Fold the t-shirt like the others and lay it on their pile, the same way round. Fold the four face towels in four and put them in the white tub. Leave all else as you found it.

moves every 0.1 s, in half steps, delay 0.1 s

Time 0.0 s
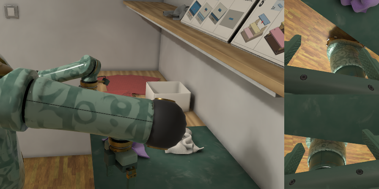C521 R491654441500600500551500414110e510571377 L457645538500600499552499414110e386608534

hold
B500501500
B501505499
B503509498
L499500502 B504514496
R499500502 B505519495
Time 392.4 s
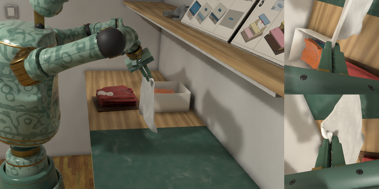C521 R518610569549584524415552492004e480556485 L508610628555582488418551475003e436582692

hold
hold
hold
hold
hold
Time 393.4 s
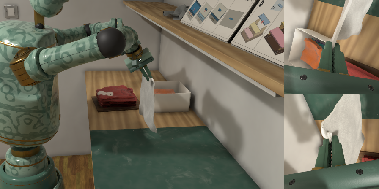C521 R518610569549584524415552492004e480556485 L508610628555582488418551475003e436582692

hold
R500502494
R497510497 L496504505502500501500
R493520502497500503500 L491508508501500502500
R488530507496500505500 L485514508500498506500
R481536507498500508500 L479518508502500509500
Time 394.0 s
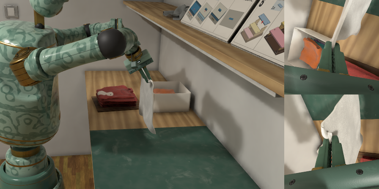C521 R517614571547585524414550491004e481557486 L507611629554584488417550475003e435583692

R473538500497500510500e505508510 L472520504501500511500
R464536493497500511500 L465522500498502512500
R457532491497500511500 L457526496498502512500
R451532489496498513500 L452528494498502514500
R450530487495498515500 L450528493498502514500
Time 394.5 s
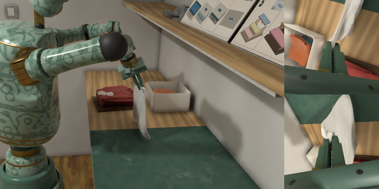C521 R507622570538590523410541489004e481559486 L497618628545588486412541476003e432583694

R450530487497498516500 L450528493498504514500
R452532487497498516500 L452530494500504515500
R453536488495498515500 L454532494500502515500
R455540489495500515500 L456536495497502516500
R455540491495498515500 L457538496497504516500
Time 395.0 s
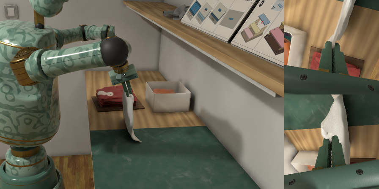C521 R495631568527594522405530487004e482563485 L484626626533593483407529478003e428585696

R457540489495498515500 L457538496498504514500
R459540490495498515500 L460538494498502514500
R459542490495498515500 L460540494497502516500
R461544490495498515500 L461542497499504516500
R463546491497498518500 L463544497499504518500
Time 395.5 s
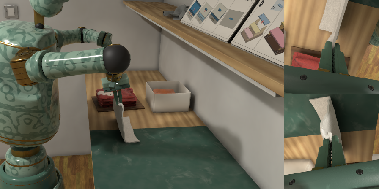C521 R484641566514597519403517484004e484570485 L474636624521596480403517481003e426589697

R465546492497498518500 L466544496497504518500
R469544491495498517500 L470544497497504516500
R473542492495498515500 L473540498498502514500
R479534494496498513500 L480532498498502512500
R485526493497498510500 L485524500499502510500
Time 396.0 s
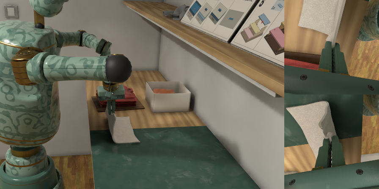C521 R477652565501598517402504482004e485577486 L467647623508597477401504484003e425593697

R491516495 L492514500
R495508496499500504500 L496506501
hold
hold
hold
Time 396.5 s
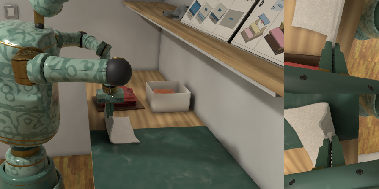C521 R476654565498598518402501481004e485579486 L465649623505597477401502484003e425594697

hold
R505504497497500503500 L508502502501500504500
R511506499496498507500 L515506500502500507500
R517510499495498509500 L523510501503502509500
R521514500495498511500 L529514502505502512500
R525516501496498513500 L531516501506502516500
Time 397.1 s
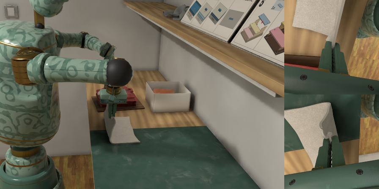C521 R479655565493599515402496480004e486580487 L470651623499598478401496486003e430595695

R527518502495498515500 L533520502506502516500
R525520501495498515500 L533522502506502514500
R522520503494498513500 L530522503504502514500
R524520503495498511500 L529522502505502512500
R524522503495498509500 L529524502503500509500
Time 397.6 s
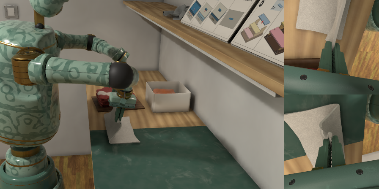C521 R486660566480597511404483479004e487584492 L478656623485597483402483487003e440597688

R523524501494498507500 L529528502503500509500
R521524500494498507500 L527530502502502509500
R521524500494500507500 L524530503502502507500
R518526501494500507500 L524530503504500507500
R518526501496500507500 L522530503504500507500
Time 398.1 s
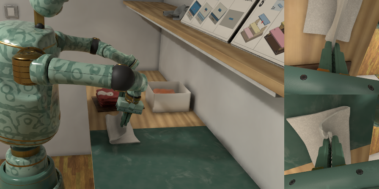C521 R492667566474596505405475479004e488588498 L486665624477596485404475487003e446601682

R518526501496498507500 L520532502502502507500
R515528500496498507500 L518534501502502507500
R515528500496500507500 L516534503502500509500
R513526500496500507500 L515532500502500507500
R511524499496500505500 L513530500502500507500
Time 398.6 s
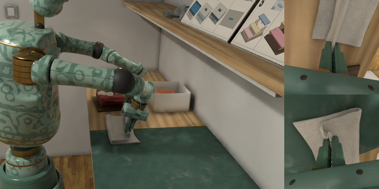C521 R496675567467594501408468479004e488593505 L491674624470594487406468488003e451606675

R508520500497500503500 L510524501503500505500
R506516500497500503500 L506518502501500504500
L502510501
hold
hold
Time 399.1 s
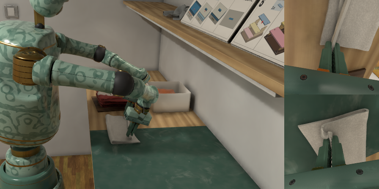C521 R498678567465594500408466480004e488596508 L493678624467594488407465488003e453608671

hold
hold
R508500500 L499500502
R518500503 L502500501
R522500504 L502500501
R520498502500500500510 L502498501500500500510
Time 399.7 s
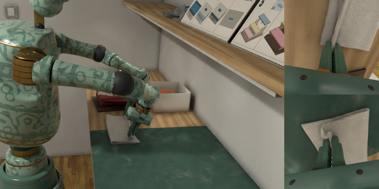C521 R500678567465594500408466480004e488596510 L493678625467594488407465488003e453608671

R512498502500500500509
R508500500498500499508 L500498500500500500509
R506502500 L504502501
R509500497 L508506502
R516500496 L511504503
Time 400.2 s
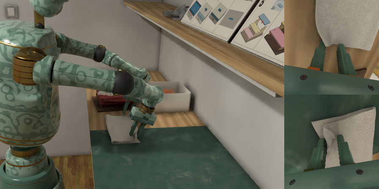C521 R503678567465594499408465480022e487597512 L494678625467594488407465488022e454608670

R522498496 L515500507
R523498494 L518496510
R523496494 L519496508
R518490495 L513490504
R511486497 L510484503
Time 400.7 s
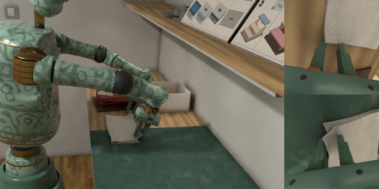C521 R509678566465594499408465480022e487597515 L498678627467593488407465488022e455608668

R505488497
hold
hold
hold
R495488496503494497500 L493480504503496497500
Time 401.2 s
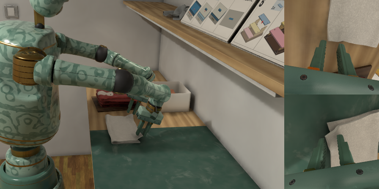C521 R510676566465594499408465480022e487596514 L499677627467594488407465488022e456607668

R490476491504488495503 L486462511508492494503
R484464483503480490500 L479442515512486489500
R480462475503476489500 L474434517514484488500
R475466472503472489500 L471436519514482488500
R473476471505470489503 L471448519512480489503
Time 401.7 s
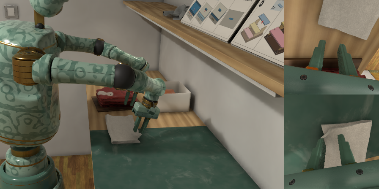C521 R506668561473596497411474462025e488587504 L494663631477597494407477473025e450597679

R473488471507470492500 L470462518509478492500
R473496471506470493500 L470470516506478495500
R471498472506468493500 L472474517503478497500
R471498472508468494500 L470476516503478497503
R471500472508468494500 L471478514503478497500
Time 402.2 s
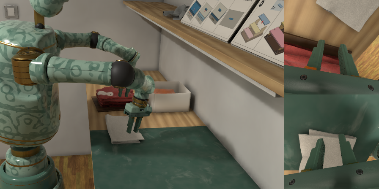C521 R499667553482598497424484437028e487583492 L486655636484599496413484454031e442591687

R471500472508468494504 L473480515503478497500
R472500475508468494500 L474480515503478497500
R472498475508468494500 L473482515503478497503
R470498474508470494500 L473484513503478497500
R470500474508470494500 L475484513503478497500
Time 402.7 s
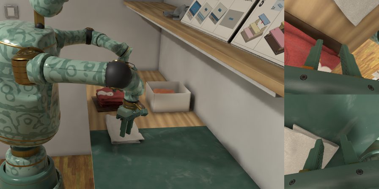C521 R492667546489599500446494416032e485581482 L479650639489599496424489436034e434587693

R470500474508468494500 L475486513503480497500
R470500474508468494503 L475486513504478495503
R470500474508468494500 L475488513504478495500
R468500474508468494500 L477490514503478497500
R470500476508468494500 L479490513503478497500
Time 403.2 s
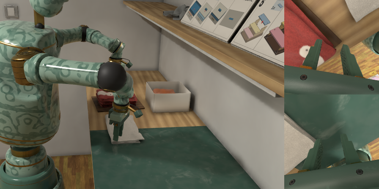C521 R484667539494600505472503404035e480579472 L473647643494600497438494422037e427585697

R470500476508468494503 L480492511503478497503
R470500476506470495500 L480494511501480496500
R469500478508470494500e481492471 L480494511502478494500
R468500480508470494500 L482494511504480495500
R470500481506472495500e480506469 L484496510503482497500
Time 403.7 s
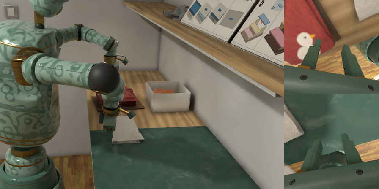C521 R477668533497599511502511401038e475578464 L468645646499600499455498411040e420584700

R478500483506478495500e480512471 L488498507502484499500
R484500489505486497500e484512478 L491500503502488499503
R491498495502492499500e491508489
hold
hold
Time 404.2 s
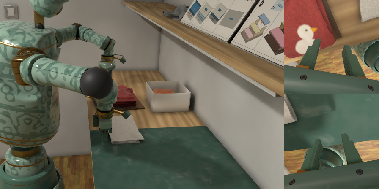C521 R473668531498599514514514402038e472580458 L466645647500600500462500407043e418584701

hold
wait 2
B501501500
B505505501
R500500500 B510510503
B515515504
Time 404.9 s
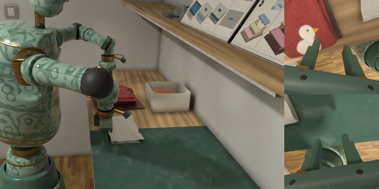C521 R475668533498599514514514402038e474580461 L467645649500600501463501407043e419584703

B519519505
B522522505
B524524506
B525525506
B524524506
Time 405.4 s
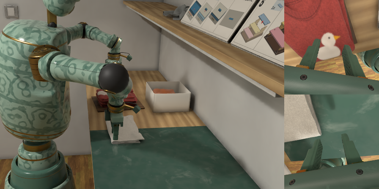C521 R485668549498599514516514402038e486580476 L476645665500600500464500407043e426584717

B522522505
B518518505
B514514504
B510510502
hold
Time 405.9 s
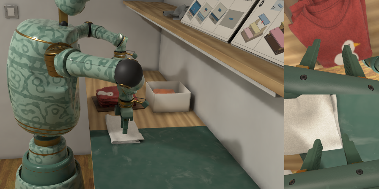C521 R493668560497599514518514403038e495580488 L482645676500600500466500406043e431584728

hold
hold
hold
hold
hold
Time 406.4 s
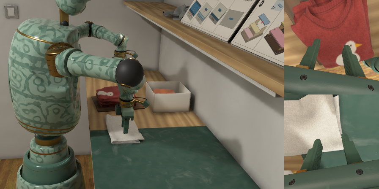C521 R493668561497599514518514403038e495580488 L482645676500600500466500406043e432584728

hold
R500506500
R500512500
R502520499
R502524499500500500503
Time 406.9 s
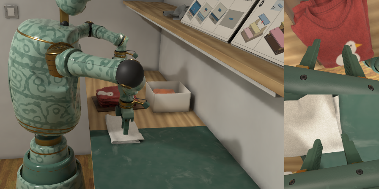C521 R494670560497599514518514403038e495582489 L482645676500600500466500406043e432584728

R502528499
R502530499500498500500
R504530499
R502526499e500524500
R502520499e497526497
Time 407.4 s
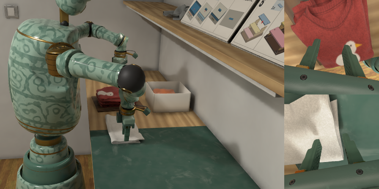C521 R494678560497599514519514403041e496587490 L482645676500600500466500406043e432584728

R501516498e497520497
Re497512497
R500502500
hold
hold
hold
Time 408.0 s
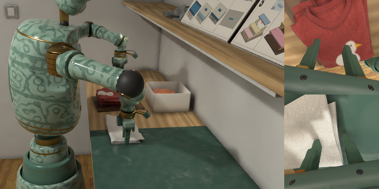C521 R495680560497599514519514403041e496590489 L482645676500600500466500406043e431584728

hold
hold
R499500502
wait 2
R500498500
hold
R500500500
R500502500
R500504500
R498504499
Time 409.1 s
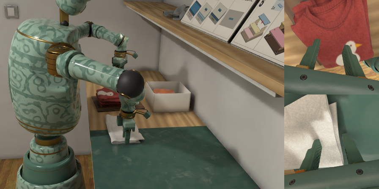C521 R495681560497599514519514403041e496590490 L482645676500600500466500406043e432584728

R498504499
R498504499
R498506499
R498506499
hold
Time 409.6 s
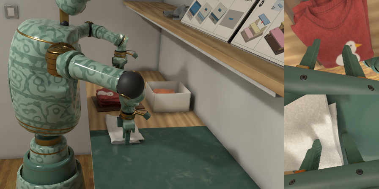C521 R495682560497599514519514403041e496591490 L482645676500600500466500406043e432584728

R498506499
R498506499500500500500
hold
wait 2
R498504499502500501500
R498504499504500501500
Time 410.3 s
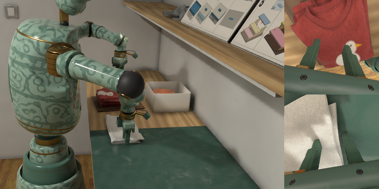C521 R495682560498599513519514403041e496591490 L482645676500600500466500406043e432584728

hold
R499504502504500501494
R499504504
R498504506504500501491
R498504508
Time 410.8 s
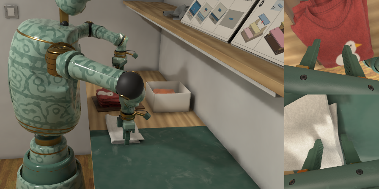C521 R495682561497599516519516403031e496591489 L482645676500600500466500406043e432584728

R498502508502500501492
R497502510504500499500
R498502508504500499497
R498502508504500501500
R498502506504500501494
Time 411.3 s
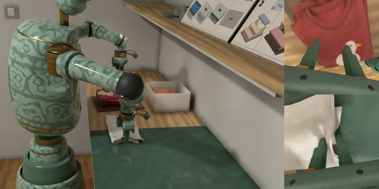C521 R494682562497598518519518403019e496592489 L482645676500600500466500406043e432584728

R498502508504500501500
R498502506506500502496
R498502506508500502500
R499502504506500500497
R499504504
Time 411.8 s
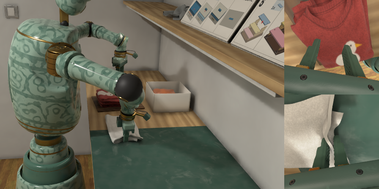C521 R494682564496597523518523404007e495593488 L482645676500600500466500406043e432584728

R499504504502500501500
hold
hold
R499502502
hold
hold
R499504502
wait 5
R499502504
hold
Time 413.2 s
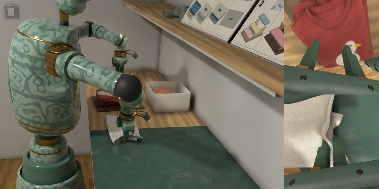C521 R494682564496597523518524405007e494593488 L482645676500600500466500406043e432584728

R499504502
hold
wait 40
R499488504498500499500
R498474506494500498500
R498462508494500498500
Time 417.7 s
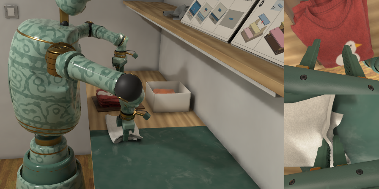C521 R494680564496598522518522404007e495591488 L482645676500600500466500406043e432584728

R497458511492500498500
R497454518492498500500
R497454524492498500500
R495454532490500499500
R492454539490500497500
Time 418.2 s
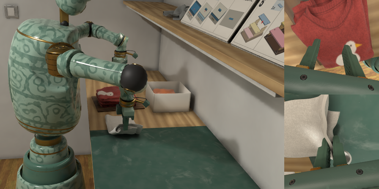C521 R493668570497599514519515403007e500584496 L482645676500600501466500406043e432584728

R492456548490500497500
R492460554488500498500
R490466562488500498500
R488472567490498497500
R487482571490498497500
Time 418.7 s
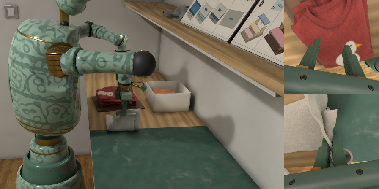C521 R490658585499600505520505402007e507577516 L482645676500600501466500406043e432584728

R489490572488500498500
R489498570488500498500
R487508569489498497500
R489516565490498497500
R490524560490500497500
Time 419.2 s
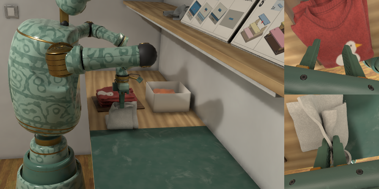C521 R487658604501600494521494402007e509577543 L482645676500600501466500406043e432584728

R491530550490500497500
R493534544490500497500
R493538536492500498500
R496540528492500498500
R496540520492498498500
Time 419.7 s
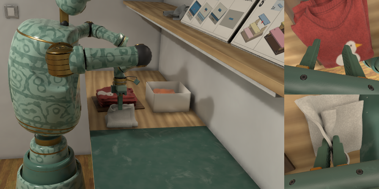C521 R485668615503599485520485403007e505583561 L482645676500600501466500406043e432584728

R498540512492498498500
R498538508494500498500
R499532504494500498500
R499518502
hold
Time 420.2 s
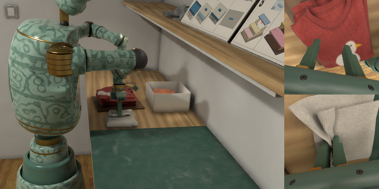C521 R485677618504598480521479404007e502589567 L482645676500600500466500406043e432584728

hold
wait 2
R498500499500500500508
R498500499500502500518
R499498504504502501500
R498498508508500502500
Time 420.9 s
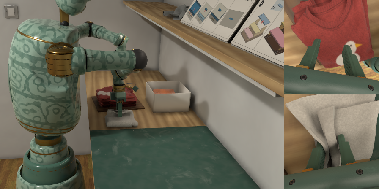C521 R485677618504598480520480404025e502589567 L482645676500600500466500406043e432584728

R493500515514500502500
R489502522520500504500
R486502527522500504500
R485502529520500504500
R485500529514500502500
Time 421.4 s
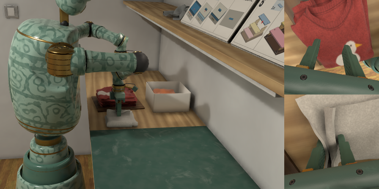C521 R483677623501600495520495402025e504592563 L482645676500600500466500406043e431584728

R486498527
R489492522
R494484513502500501500
R498468501
R500454492
